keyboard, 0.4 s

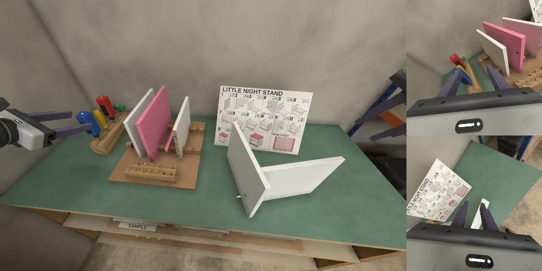R 400 229 269, 18 88 45, 37 36 -86, 36. L -437 317 411, 19 47 86, 87 32 -37, 75. Base. Head 6 43. Camera 586, 0 69 73, 100 0 0

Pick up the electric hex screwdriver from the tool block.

L> a57 r3 w25 k8 q11 l10
